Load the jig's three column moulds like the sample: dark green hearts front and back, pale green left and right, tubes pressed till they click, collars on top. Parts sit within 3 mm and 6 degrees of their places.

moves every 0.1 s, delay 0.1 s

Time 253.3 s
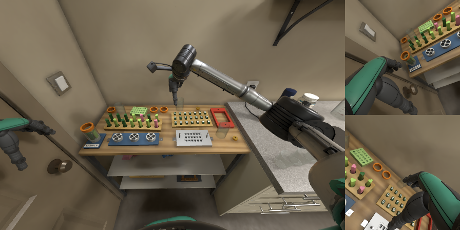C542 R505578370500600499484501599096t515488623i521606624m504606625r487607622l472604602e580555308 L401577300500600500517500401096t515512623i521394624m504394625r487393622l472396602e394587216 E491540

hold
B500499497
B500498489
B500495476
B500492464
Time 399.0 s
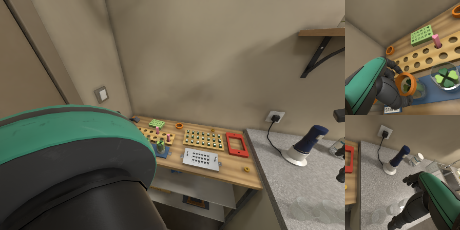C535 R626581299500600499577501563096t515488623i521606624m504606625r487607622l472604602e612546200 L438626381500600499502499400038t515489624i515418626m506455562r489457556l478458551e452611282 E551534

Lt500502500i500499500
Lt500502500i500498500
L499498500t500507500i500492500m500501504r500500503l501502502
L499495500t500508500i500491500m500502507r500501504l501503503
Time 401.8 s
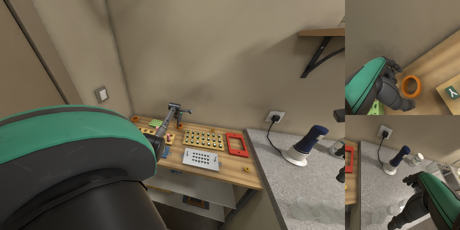C535 R626581299500600499577501563096t515488623i521606624m504606625r487607622l472604602e612546199 L514644429500600499476499403052t515499624i515408626m506457574r490459566l479461560e481591325 E551534

hold
hold
L500507500t500498500i500502500
L500513500500500501500t500495500i500504500
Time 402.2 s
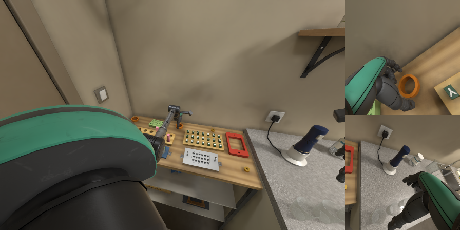C535 R626581299500600499578501563096t515488623i521606624m504606625r487607622l472604602e612546200 L514645429500600500476500403052t515499624i515408626m506457574r490459566l479461560e481591325 E551534

L500513500i500504500
L500508500t500496500i500504500
Lt500496500i500504500
Lt500496500i500504500
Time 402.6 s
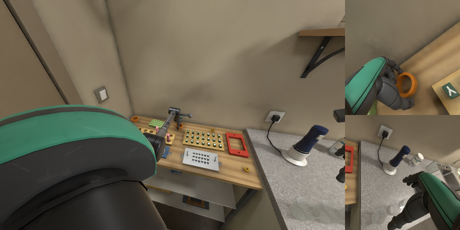C535 R626581299500600499578501563096t515488623i521606624m504606625r487607622l472604602e612546199 L514650429499600500476500403044t515494624i515413626m506457574r490459566l479461560e481590326 E551534

Lt500496500i500504500
L500500500t500496500i500505500
Lt500496500i500505500
Lt500499500i500502500
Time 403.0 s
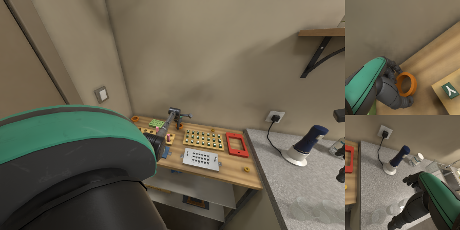C535 R626581299500600499577501563096t515488623i521606624m504606625r487607622l472604602e612546200 L514650429500600500476500403038t515490624i515418626m506457574r490459566l479461560e482590326 E551534

L500499500t501492499i501508499m500500498r500500498l500499498
L500497500t501485499i501514499m500500497r500500497l501500497
L500490500t501482498i501516498m500500497l501500497
L500482499t501481498i501518498m500500497r500500497l501500497
L500467499m500500497r500500497
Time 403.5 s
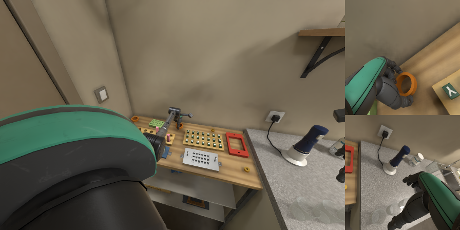C535 R626581299500600499577501563096t515488623i521606624m504606625r487607622l472604602e612546199 L514647429500600500476500403035t515488624i515419625m506457571r490459563l479461557e481591325 E551534

L499454499500501500500m500500497l500500498
L496442496500503500500m500500497r500500497l500500498
L490442490499505500500
L475457476499506500500m500500497r500499497l500499498e484514488
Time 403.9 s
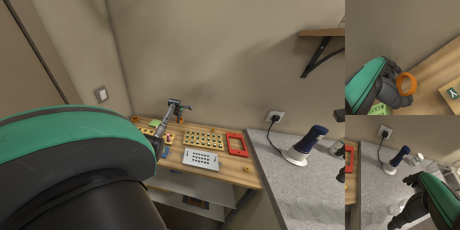C535 R626581299500600499578501563096t515488623i521606624m504606625r487607622l472604602e612546199 L513627428500600501474501404035t515488624i515419626m506456567r490459560l479461554e478592325 E551534

L462476463499506500500
L454491455499505500500
L451497453499505500500i502518497m500499498r500499498l500499499
L451501452499506500500
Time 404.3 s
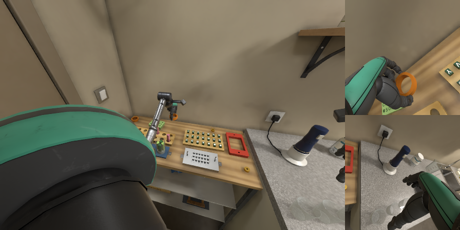C535 R626581299499600499577501563096t515488623i521606624m504606625r487607622l472604602e612546199 L498618413500600501466501406035t515488624i515419626m506456564r490459558l478460552e467602312 E551534

L452501453499506500500
L452501453499506500500
L452501453499506500500
L452502453499505500500
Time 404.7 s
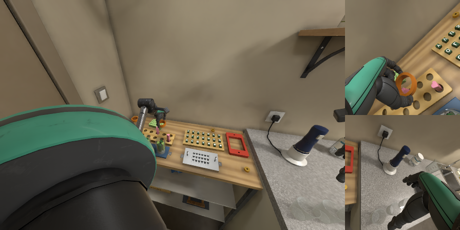C535 R626581299499600499577501563096t515488623i521606624m504606625r487607622l472604602e612546199 L478618393500600501458501409036t515489624i516420625m506455563r490458556l478459551e454609295 E551534

L454503456499505500500e483505461
L464508466499504501500
L476512477499503501500
L488510489
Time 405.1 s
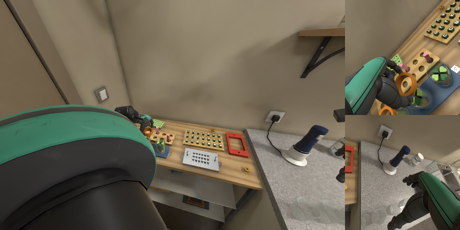C534 R626581299500600499577501563096t515488623i521606624m504606625r487607622l472604602e612546200 L462620377500600501453501412036t515489624i516420625m506455563r490458556l478459551e449610281 E551534

L495505497499501500500
hold
hold
L501501500499500500500
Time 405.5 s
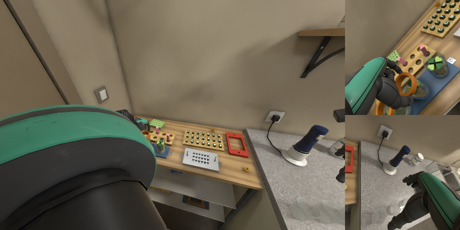C535 R626581299500600499577501563096t515488623i521606624m504606625r487607622l472604602e612546199 L460622375500600500452500413036t515489624i516420625m506455563r490458556l478459551e449610280 E551534

L501503501
L501505501499500500500
L500506500
L500507500
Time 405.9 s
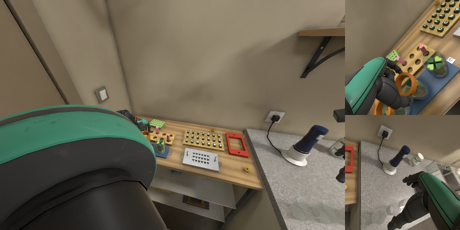C535 R626581299500600499578501563096t515488623i521606624m504606625r487607622l472604602e612546200 L460624376500600499451499413036t515489624i516420625m506455563r490458556l478459551e449610280 E551534

L500507500
L500505500
hold
hold
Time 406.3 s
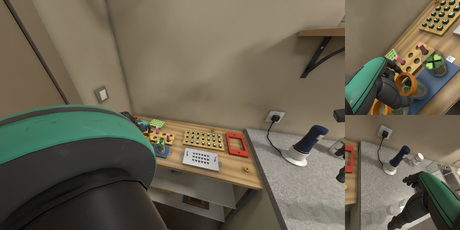C535 R626581299500600499578501563096t515488623i521606624m504606625r487607622l472604602e612546200 L460626376500600499451499413036t515489624i516420625m506455563r490458556l478459551e449610280 E551534

hold
L500500500t500490499i500509499
Lt500499500i500500501
L500499500t500501500i500499500
Lt500502500i500499500
Lt500502500i500499500
Lt500502500i500498500
L500498500t500507500i500492500m500501504r500502502l500500502
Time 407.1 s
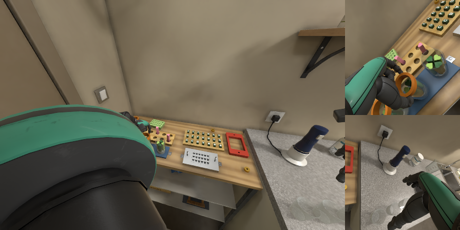C535 R626581299500600499577501563096t515488623i521606624m504606625r487607622l472604602e612546199 L460626376500600499452499413041t515492624i515417626m506455563r490458556l478459551e449610280 E551534

L500495500t500507500i500491500m500500506r500502506l501502505
L500489500m500500506
L499483499m500500506l500501502
L499478499m500501505r500500502l500500502e489496508
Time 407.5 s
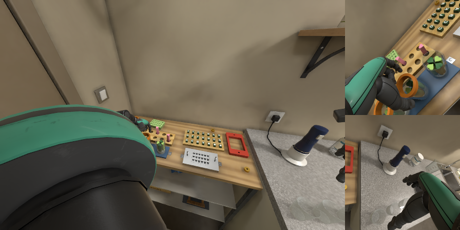C535 R626581299500600499577501563096t515488623i521606624m504606625r487607622l472604602e612546200 L460622376500600499451499413051t515498624i515408626m506456570r490460562l479461556e448610281 E551534

L500474500r500500502e482493510
L501473500m500500502r500500502e484492512
L500473500r500500502l501500502
L500483500r500500502
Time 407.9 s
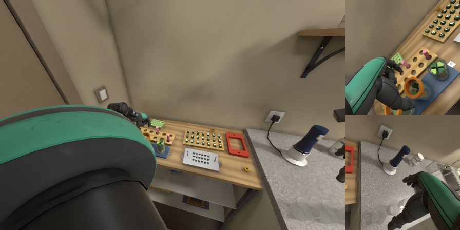C535 R626581299500600499577501563096t515488623i521606624m504606625r487607622l472604602e612546200 L460611376500600499452499412051t515499624i515408626m506457574r490460564l479461558e443607286 E551534

hold
Ll500500501
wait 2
B498505499
B495514496
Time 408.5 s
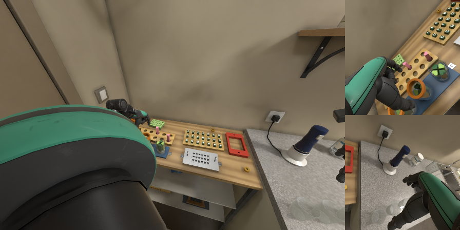C535 R626581299500600499577501563096t515488623i521606624m504606625r487607622l472604602e611546200 L460609376500600499452499413051t515499624i515408626m506457574r490460566l479461560e442607287 E551534

B492523493
B489531491
L495502503 B486537491
B485540490
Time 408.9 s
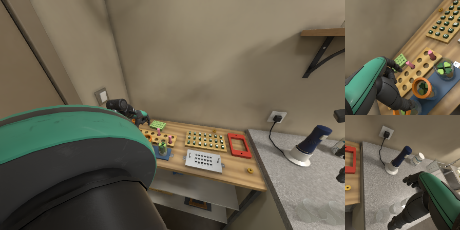C534 R626581299499600500578501563096t515488623i521606624m504606625r487607622l472604602e609546201 L460609376500600499452499413051t515499624i515408626m506457574r490460566l479461560e440607288 E551534

B486539489
B488535490
B490529492
B492522494
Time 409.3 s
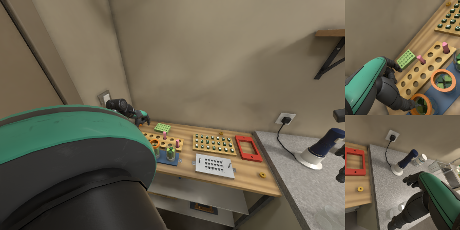C535 R626581299500600499577501563096t515488623i521606624m504606625r487607622l472604602e611546200 L461610375500600499452499413051t515499624i515408626m506457574r490460566l479461560e442607287 E551534

B495513496
hold
hold
hold
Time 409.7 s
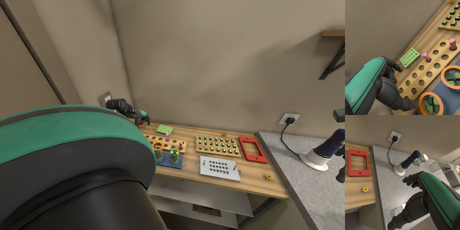C535 R626581299500600499577501563096t515488623i521606624m504606625r487607622l472604602e613546199 L461610375500600499452499413051t515499624i515408626m506457574r490460566l479461560e443607286 E551534

hold
hold
hold
hold
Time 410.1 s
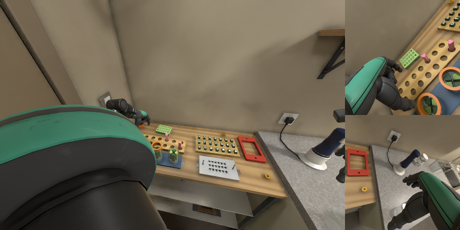C535 R626581299500600499578501563096t515488623i521606624m504606625r487607622l472604602e611546200 L460609376500600499452499413051t515499624i515408626m506457574r490460566l479461560e442607287 E551534

hold
hold
L495506513502500503500t500503500i500497500
L488514529504499506500t500504500i500496500
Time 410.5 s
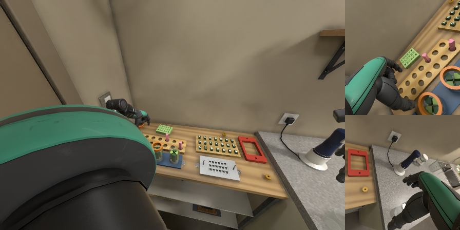C535 R626581299500600499578501563096t515488623i521606624m504606625r487607622l472604602e611546200 L460609376500600499452499413052t515499624i515408626m506457574r490460566l479461560e442607288 E551534

L482522543505499509500
L479526550506498511500
L478527554507498512500
L478527554508498512500
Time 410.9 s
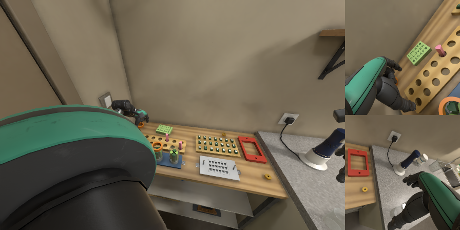C535 R626581299500600499577501563096t515488623i521606624m504606625r487607622l472604602e612546199 L452619394486599505453498412057t515503624i515404626m506456574r490460566l479461560e440603296 E551534

L478527554508499512500
L478527554508499513500
L478527554508498513500
L479528550507498512500
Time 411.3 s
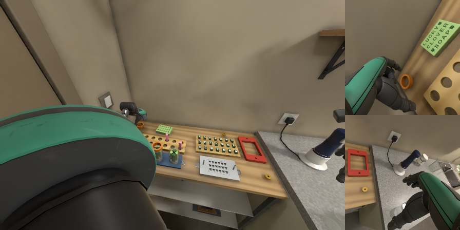C535 R626581299500600499578501563096t515488623i521606624m504606625r487607622l472604602e612546200 L442630417470594514455499411057t515503624i515404626m506456574r490460566l479461560e441598309 E551534

L484527538506499510500
L490523524505500507500
L496514511504500504500
hold
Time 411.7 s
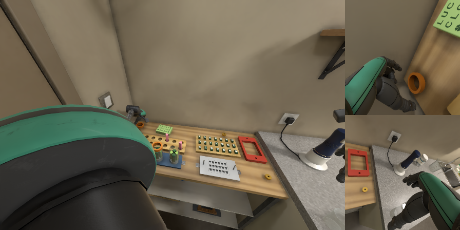C535 R626581299500600499578501563096t515488623i521606624m504606625r487607622l472604602e612546199 L436640431458589519457499410057t515503624i515404626m506456574r490460566l479461560e444594316 E551534

L500500500
hold
L500501500t500497500i500502500
L500506501t500495500i500504500
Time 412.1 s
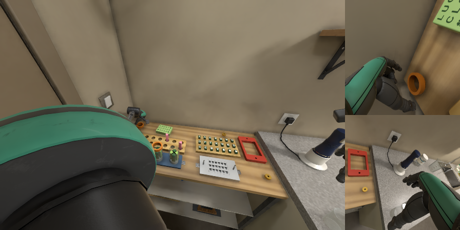C535 R626581299500600499578501563096t515488623i521606624m504606625r487607622l472604602e612546200 L436641431458588521457500410057t515502624i515404626m506456574r490460566l479461560e444594317 E551534

L500513501499500500500i500504500
L500517500t500495500i500504500
L500518500t500496500i500504500
L500515500t500495500i500504500
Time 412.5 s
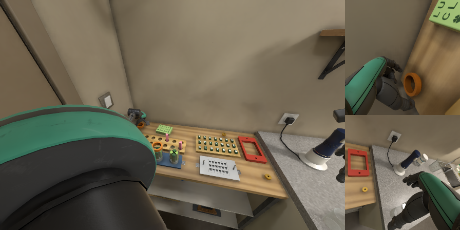C535 R626581299500600499577501563096t515488623i521606624m504606625r487607622l472604602e612546199 L436646431458588520457499410048t515496624i515409626m506456574r490460566l479461560e445594317 E551534

L500510500t500496500i500504500
L500504500t500496500i500504500
Lt500496500i500504500
Lt500496500i500504500
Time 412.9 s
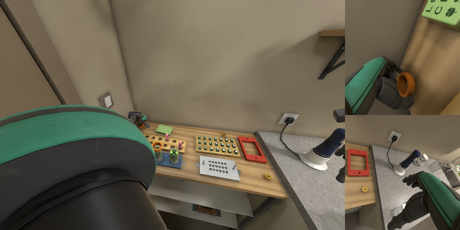C535 R626581299500600499577501563096t515488623i521606624m504606625r487607622l472604602e612546199 L436650431458588520457499410041t515491624i515414626m506456574r490460566l479461560e446594318 E551534

Lt500496500i500504500
Lt500497500i500504500
Lt500498500i500503500
L500499500t500492499i500509499m500500498r500500498l500500498
L500497500t501485498i501515498m500500497r500500497
L500490500t501483498i501517498m500500497r500500497l501500497
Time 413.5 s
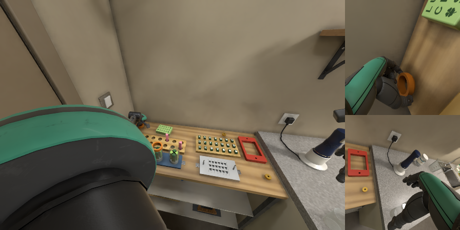C535 R626581299500600499578501563096t515488623i521606624m504606625r487607622l472604602e612546199 L436650431458588520457499410035t515488624i515419625m506456572r490460564l479461558e446594318 E551534

L500482500t501481498i501518498m500500497r500500497
L500469500i502518498m500500497r500500497l501499497
L500457499500499500500m500500497r500500497
L501446499500498500500m500500497r500500497l500500498
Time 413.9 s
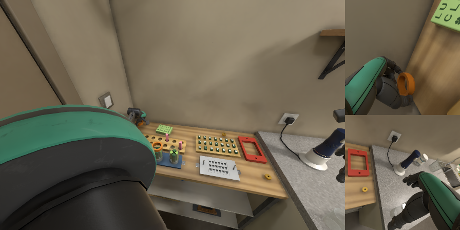C535 R626581299500600499578501563096t515488623i521606624m504606625r487607622l472604602e612546199 L436638431458588520457500410035t515487624i515419625m506456568r490460561l479460555e443593317 E551534

L504443495500497500500m500500497r500499497l500500498
L514452483500496500500e499505493
L526466469500496500500m500500497r500499498l500499498
L535483459499496500500
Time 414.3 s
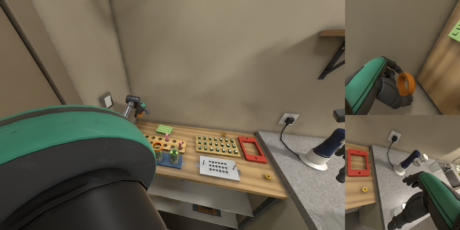C535 R626581299500600499577501563096t515488623i521606624m504606625r487607622l472604602e612546199 L442618425457588519461501408035t515487624i516419625m506456565r490459558l479460553e442595313 E551534

L539494454499496500500
L541500453499496500500m500499499r499499499l500499499
L541501453499496500500
L541501453499496500500
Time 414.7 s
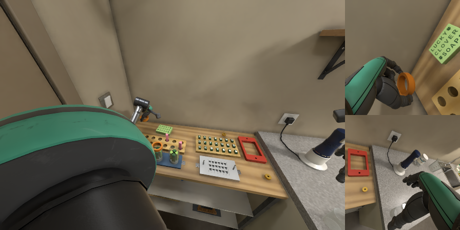C535 R626581299500600499578501563096t515488623i521606624m504606625r487607622l472604602e612546200 L458616406456588516467500406035t515487624i516419625m506456563r490458556l478459551e445603302 E551534

L541502452499496500500t502481497r500498499
L541501453499496500500
L541501453499496500500
L542501453499496499500
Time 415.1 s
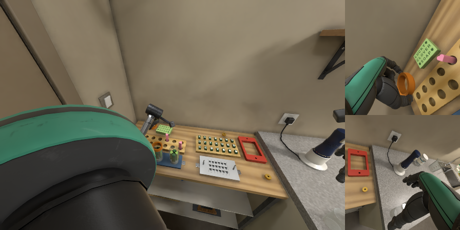C535 R626581299500600499578501563096t515488623i521606624m504606625r487607622l472604602e612546200 L474617387455588513472500404035t515487624i516419625m506455563r490457556l478459551e450609291 E551534

L542501453499496499500
L541500453499496500500e511506484
L541501453499496500500e503502493
L540502454499496500500e505502495
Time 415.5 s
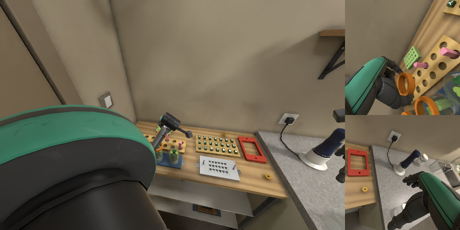C535 R626581299500600499578501563096t515488623i521606624m504606625r487607622l472604602e612546200 L491617367454588511477500403035t515487624i516419625m506455563r490457556l478459551e454611285 E551534

L537504456499497500500e512504493
L530508466499497500500e512504490
L521512478
L510509489
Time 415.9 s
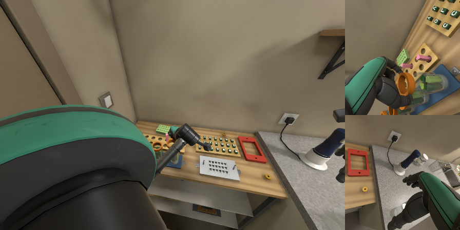C535 R626581299500600499577501563096t515488623i521606624m504606625r487607622l472604602e611546200 L504619353454588509481500402035t515487624i516419625m506455563r490457556l478459551e458612281 E551534

L503504496
hold
hold
L501505501
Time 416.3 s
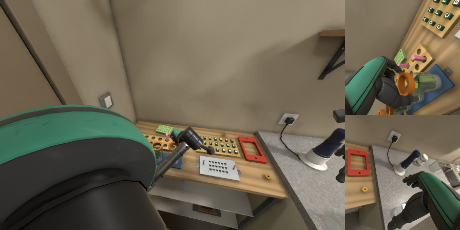C535 R626581299500600499577501563096t515488623i521606624m504606625r487607622l472604602e612546199 L505621352454588509481500402035t515487624i516419625m506455563r490457556l478459551e458612280 E551534

L501510502
L501511502500500501500e496500502
L500508501e494499505
L500507500e492498506
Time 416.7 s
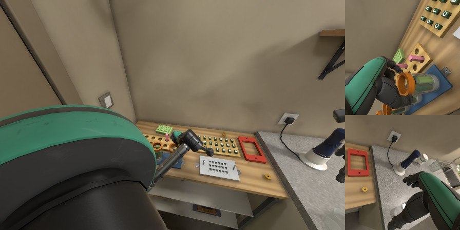C535 R626581299500600499578501563096t515488623i521606624m504606625r487607622l472604602e612546200 L505624353453588508481499402035t515487624i515419625m506455563r490457556l478459551e456612281 E551534

L500507500e492497505
L500505500e495498503
Le498500501
hold
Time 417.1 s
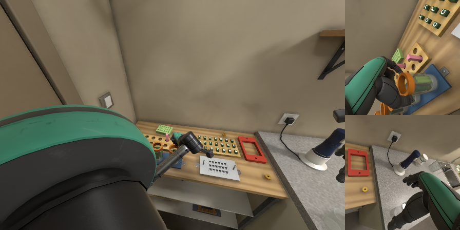C535 R626581299500600499578501563096t515488623i521606624m504606625r487607622l472604602e612546200 L505626353453588509481500402035t515487624i515419625m506455563r490457556l478459551e454611283 E551534

hold
L500499500t502486499i501514499
Lt500495500i500505500
L500499500t500501500i500499500
Lt500501500i500499500
Lt500502500i500498500
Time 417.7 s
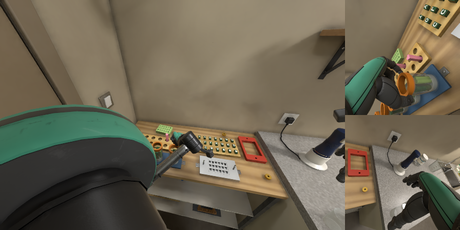C535 R626581299500600499578501563096t515488623i521606624m504606625r487607622l472604602e612546200 L505626353453588509481500402038t515489624i515416626m506455563r490457556l478459551e454611283 E551534

Lt500502500i500498500
L500498500t500506500i500495500m500500502r500501501l500501501
L500495500t500510500i500490500m500501506r500501502l501502503
L500489500t500514500i500486500m500500506r500502506l501502505
L500482500t500513500i500488500m500500506r500501504
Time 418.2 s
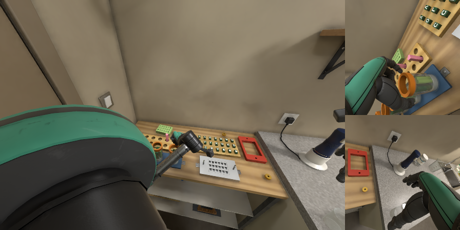C535 R626581299500600499577501563096t515488623i521606624m504606625r487607622l472604602e612546200 L505624353453588509481500402054t515500625i515405626m506456568r490458559l479461554e455611283 E551534

L500472500m500500505r500501506
L500463500m500501504r500501505l500500502e517500512
L500451500r500501503e527500516
L500442501m500500501r500500502l500500502e551502505
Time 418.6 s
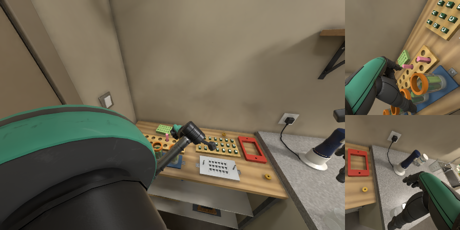C535 R626581299500600499577501563096t515488623i521606624m504606625r487607622l472604602e612546200 L505609353453588509481500402064t515508624i515401626m506457573r490460565l479461557e462612288 E551534

L500439501m500500501e575500493
L499441500500499501500l500500502e583492490
L500452499e567486495
L500465499e546485500
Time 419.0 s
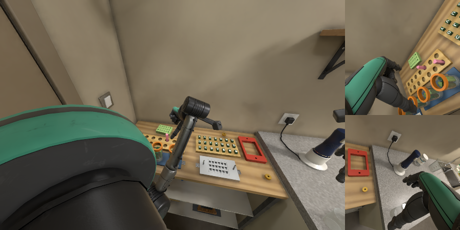C535 R626581299500600499578501563096t515488623i521606624m504606625r487607622l472604602e611546200 L505586353453588508482499402064t515508624i515401626m506457574r490460566l478461559e491609286 E551534

L499482500e524491500
L498494501
hold
L500499500
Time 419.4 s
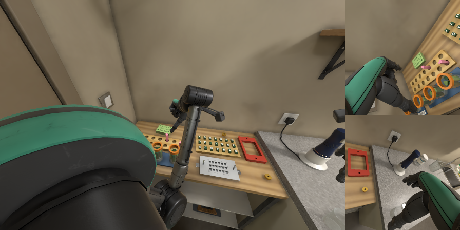C535 R626581299500600499577501563096t515488623i521606624m504606625r487607622l472604602e612546199 L505581353453588508482499402064t515508624i515401626m506457574r490460566l478461560e498606286 E551534

hold
hold
hold
hold
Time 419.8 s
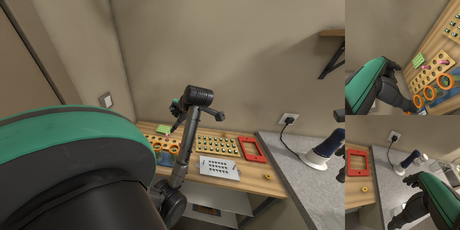C535 R626581299500600499577501563096t515488623i521606624m504606625r487607622l472604602e612546200 L505581353453588508482499402064t515508624i515401626m506457574r490460566l478461560e498606287 E551534

hold
hold
hold
hold
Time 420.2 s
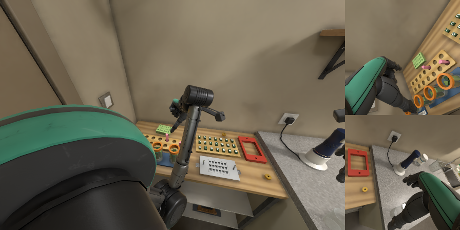C535 R626581299500600499578501563096t515488623i521606624m504606625r487607622l472604602e612546200 L505581353453588508482499402064t515508624i515401626m506457574r490460566l478461560e498606286 E551534

hold
hold
hold
hold
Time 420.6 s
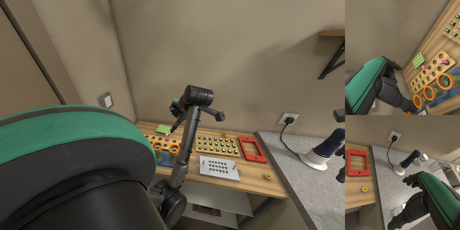C535 R626581299500600499578501563096t515488623i521606624m504606625r487607622l472604602e612546200 L505581353453588508482499402064t515508624i515401626m506457574r490460566l478461560e498606286 E551534

done
